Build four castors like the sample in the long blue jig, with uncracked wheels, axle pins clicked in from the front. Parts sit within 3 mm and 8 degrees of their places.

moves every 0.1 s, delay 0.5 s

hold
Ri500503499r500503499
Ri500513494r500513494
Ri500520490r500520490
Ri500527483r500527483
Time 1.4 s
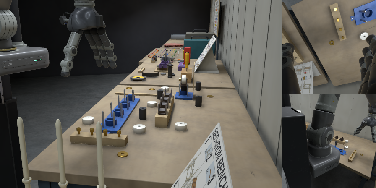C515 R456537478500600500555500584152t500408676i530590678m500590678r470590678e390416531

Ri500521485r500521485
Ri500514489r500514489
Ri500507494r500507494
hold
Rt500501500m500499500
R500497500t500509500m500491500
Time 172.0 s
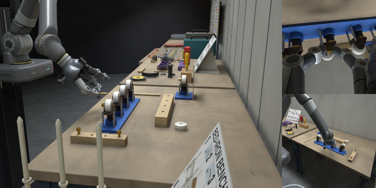C515 R450581558567574509515474595008t500484675i530602674m500515677r470599675e388454611

R511500497500499499500
R511500497500499499500
R509500498
R508500499
R508500499
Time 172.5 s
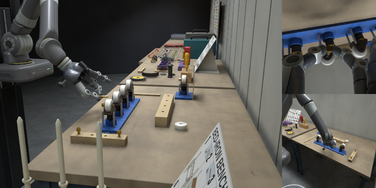C515 R450583558567573509516474595008t500484675i530602674m500515677r470599675e389455611

R510499498
R511499498500500499500
R511500498
R510500498t500515494i500505497m500476489
R508500499t500505498i500502499m500491497
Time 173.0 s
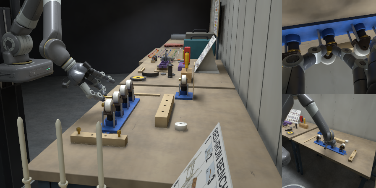C515 R456583557568573510515473595008t500484675i530602674m500515677r470599675e392457610

Rt500499500i500501500m500501500
Rt500498500i500499500m500502500
R502501500t500497500m500503500
Rt500496500i500497502m500503500
Rt500494500i500510494m500504500r500512493
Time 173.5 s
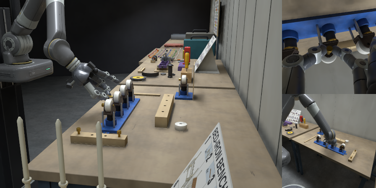C515 R461583556568572510514473595009t500484675i530602674m500515677r470599675e394458610

Ri500515490r500515491
R498500500i500515489r500514491
R492500501i500508494r500510492
R485500502i500505496r500507494
R483500499i500505496r500509492
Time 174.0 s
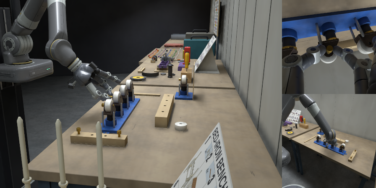C515 R462583556568572510514473595017t500479675i530602674m500520678r470600675e394459610

R486502494i500505496r500507494
R493503489i500505496
R499504486i500505496r500502498
R506503490i500505496
R511500496i500505495
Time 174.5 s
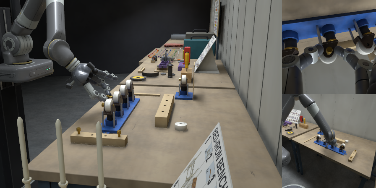C515 R458583556569572510514473595023t500475675i530615665m500522678r470618662e392457610

R513499498i500504496
R515501497i500504496m500500501
R514501497
R511500498
R509501499m500500501
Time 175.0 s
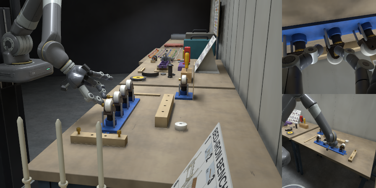C515 R456585551568572510514473595024t500475676i530621660m500522677r470624657e394459606

hold
R506501500m500499502
hold
R504501500
R497501501
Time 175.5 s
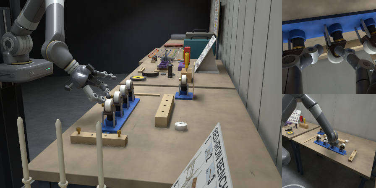C515 R460584550568572511514473595025t500475676i530621661m500523677r470624657e395461606

R488499502499500500500
R486489495492494499500
R488478485485487498500t500498500m500502499
R492480477478480497500
R493489474472475497500m500502499
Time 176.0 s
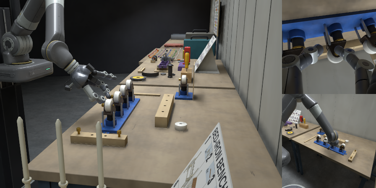C515 R459584550568572511514473595023t500475676i530621661m500522679r470624657e395460606

R493494475470474497500
R492496477470474497500
R493498478470474497500
R494501478470474498500
R493503480469474498500
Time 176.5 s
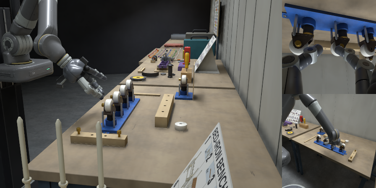C515 R454577542569572507484506599027t500474676i530621661m500524678r470624657e389457604

R493503481469474498500
R493503480469474499500
R494503480469474500500
R494503481469475500500
R494502481469475500500
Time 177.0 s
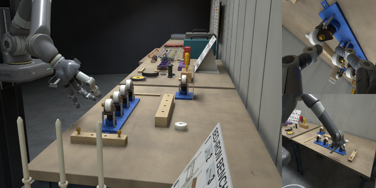C515 R450576530571570501444556561028t500473676i530621661m500524678r470624657e386458597

R493503480469475501500
R493504480468475501500
R494504480468475502500
R493504479469475502500
R493506478469476502500
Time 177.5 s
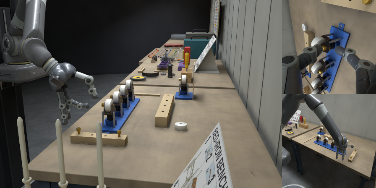C515 R447578518573568495432572488028t500473676i530621661m500524678r470624657e384460590

R492508476468476503500e499511485
R492511475469477503500
R492514476473480503500
R493515481481486502500
R496513489489492501500
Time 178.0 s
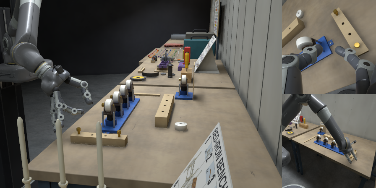C515 R443580507575566490453542422028t500473676i530621661m500524678r470624657e381464582

R499508496495497501500
hold
hold
hold
R500510501
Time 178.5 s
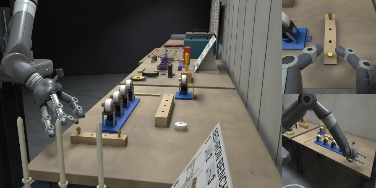C515 R440587496576564487482502402028t500473676i530621661m500524678r470624657e381472573

R500520501t500503500i500504496m500496500
R500521501t500504500m500495500
R499516501t500504500m500495500
R499508501t500504500m500495500
R500503500t500504500m500495500
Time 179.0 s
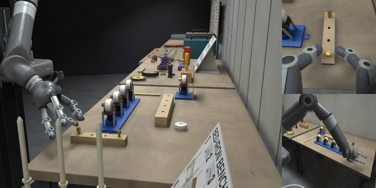C515 R440590495575564486482500402028t500473676i530621661m500524678r470624657e382473572

Rt500504500m500495500
Rt500504500m500495500
Rt500499500m500499499
Rt500507497i500503497m500488494r500498502
R500498500t500515494i500499500m500476488r500495504
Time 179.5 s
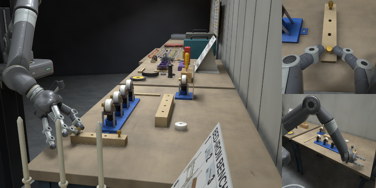C515 R440597496575564486482500402015t500479675i530620661m500517678r470624657e383477569

R500491500t500521491i500496503m500469484r500493506
R500482501i500494504r500492506
R500475501t500520491i500496503r500492506
R501472502501501500500i500498501r500492506
R503473513508506499500r500492505
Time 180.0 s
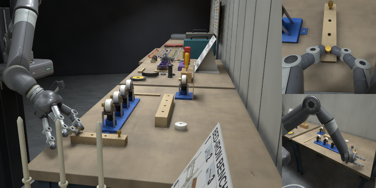C515 R440597495575564486482500402009t500481675i530618663m500514677r470622658e383477569

R505476527516512498500i500501499r500492505
R507481538524518497500r500492505
R508487542531522496500r500492505
R508492541533524497500i500504497r500492504
R507494538533524498500r500492504
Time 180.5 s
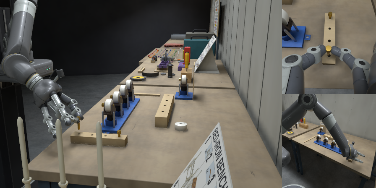C515 R440584498575565486478505403008t500482675i530605672m500513677r470610668e380468576

R507495537533525498500
R507496535533525498500
R507497533533525499500
R507498533533525499500
R506498533533525500500
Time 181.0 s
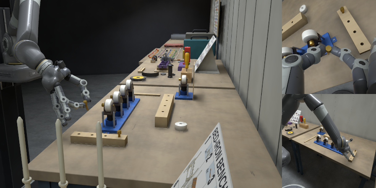C515 R444577520574567492444554436008t500482675i530602674m500513677r470598674e380458591

R506498532532525501500
R506499531532526501500
R507500532532526501500
R506501533532526502500
R506501533532526503500
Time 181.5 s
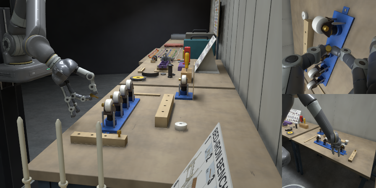C515 R447576539573569499432572511008t500482675i530602674m500513677r470595676e379452601

R506501534532526504500
R507502536532526504500
R508503538531527504500
R507505539531526505500
R507508541530525505500
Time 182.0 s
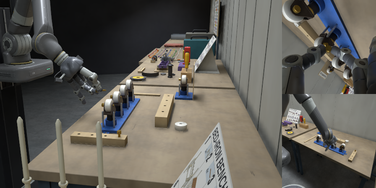C515 R450576557571570505453541578008t500482675i530602674m500513677r470595676e378449609

R508511541527523505500
R506513531518516504500
R503513518510508502500
R501508507505503501500
R500502502
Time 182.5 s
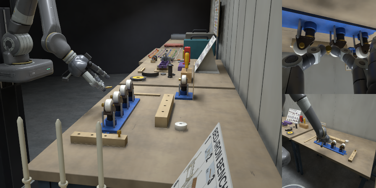C515 R454578578569572512499484599008t500482675i530602674m500513677r470595676e377447616

hold
hold
R506500498499501499500
R511499497499502498500
R511499498
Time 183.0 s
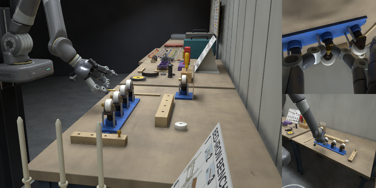C515 R456583587568572515517466592008t500482675i530602674m500513677r470595676e380448618

R509499498500500499500
R508500498
R508500498
R510499499
R511500498
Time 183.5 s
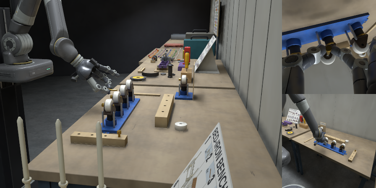C515 R459583587569571513517466593008t500482675i530602674m500513677r470595676e381449618

R511500498t500520491i500506496m500471486r500499500
R510500498t500515493i500505497m500478490
R507500499t500505498i500502499m500492497r500501500
R506501499t500499501i500499500m500500499r500501500
Rt500497500i500499501m500501499
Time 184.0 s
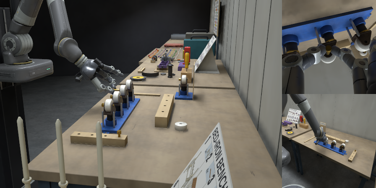C515 R464583586569571513517466592008t500482675i530602674m500513677r470595676e384450618

Rt500496500m500502499
Rt500496500i500497502m500503500
Rt500496500i500504498m500505500r500505497
R498500500i500509494m500504501r500511494
R491500502t500499501i500513491m500503501r500518489
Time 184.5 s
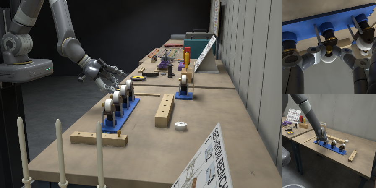C515 R467583585569571513517466592012t500481675i530601674m500516677r470596676e385451618

R484500502t500499501i500510493m500502501r500519488
R482500499i500515489r500516489
R484502495i500511491
R491505489r500506495
R499506486i500505496m500501500r500504497
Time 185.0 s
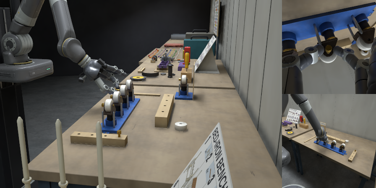C515 R466583586569571513517466592021t500476675i530606671m500521677r470606670e385451618

R507504489i500506495
R511501495i500505496r500501499
R513500498i500505496
R514500497500501500500i500505496
R515500496i500505496m500501502
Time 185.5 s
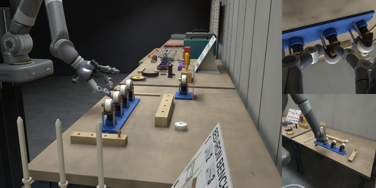C515 R460585582570571513517466593023t500476676i530616665m500522678r470623658e385451616

R513501498
R509501499
Ri500502498
R506501499
Rm500500502
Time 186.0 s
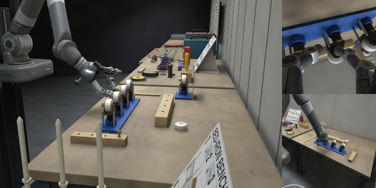C515 R464585580569571514517466592024t500475676i530623659m500523677r470624657e387453615

R504501499
R496501501
R488497502499500500500
R490480494495496499500
R497463482490491498500t500498500m500502499
R504462469481483496500
R507470459474475495500
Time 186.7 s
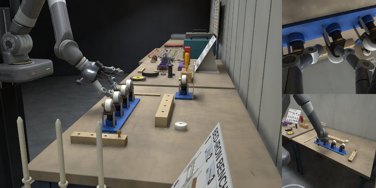C515 R465585580569571514517466592024t500475676i530623659m500522678r470624657e387453615

R507478457471472495500
R506483460470472495500
R505486464470472494500
R505487465470472494500
R505488466470473494500
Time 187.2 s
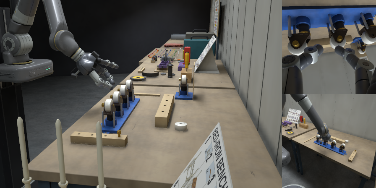C515 R463571571570570512496487599027t500474676i530623659m500524678r470624657e378448615

R505489468470473494500
R505489469470473495500
R505490469470473495500
R505491469470473495500
R504493468469473495500
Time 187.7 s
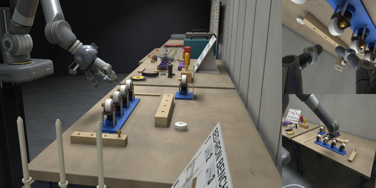C515 R467562549571569511448542574028t500474676i530623659m500525678r470624657e380451606

R505493469469473495500
R505496469469473495500
R505506468469474495500
R505518467469474495500
R505526465469474495500
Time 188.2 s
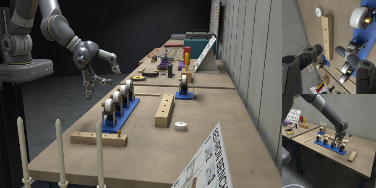C515 R470557532573568510431573505028t500474676i530623659m500525678r470624657e381455597

R505529464469474495500
R505532462468474496500
R506536461469475496500
R506540461472478496500e505543466
R505541464476482497500
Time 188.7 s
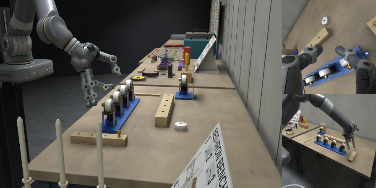C515 R473560514574566508455558432028t500474676i530623659m500525678r470624657e383465582

R504533476484489498500
R502523488492495499500
R500511497497499499500
hold
hold
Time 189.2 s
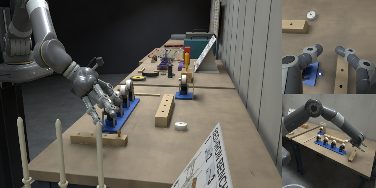C515 R476580493576565507500511401028t500474676i530623659m500525678r470624657e386488563

hold
R500510500
R500520500t500504500i500502498m500495500
R500522500t500505500m500494500
R500517500t500505500
